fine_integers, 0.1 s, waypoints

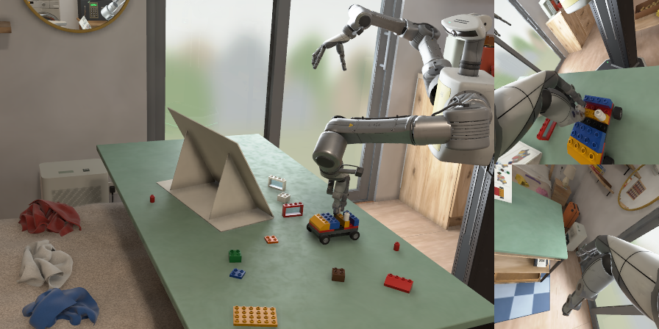R 495 -441 335, 0 0 -100, 100 0 0, 104, tips 9 -10 133, 25 112 135, 7 113 135, -11 113 131. L 440 422 77, 0 -1 -100, 26 97 -1, 9, tips 16 -38 135, 26 -65 137, 7 -61 135, -11 -46 60. Base. Camera 522 1959 749, 12 -93 -34, -99 -14 6
49536,-44095,33464,-22225,-22193,5,10370,875,-1002,13306,2488,11227,13491,650,11269,13534,-1137,11310,13134,43972,42214,7671,-4115,-31131,149,865,1641,-3814,13515,2650,-6479,13677,662,-6121,13484,-1074,-4625,6021,0,0,0

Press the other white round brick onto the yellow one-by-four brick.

49561,-44046,33406,-22215,-22222,-18,10370,876,-993,13308,2491,11221,13493,655,11266,13535,-1140,11305,13136,43933,42243,7576,-4113,-31129,138,1018,1641,-3714,13414,2561,-6496,13690,664,-6290,13514,-1072,-4628,6014,13,25,-3
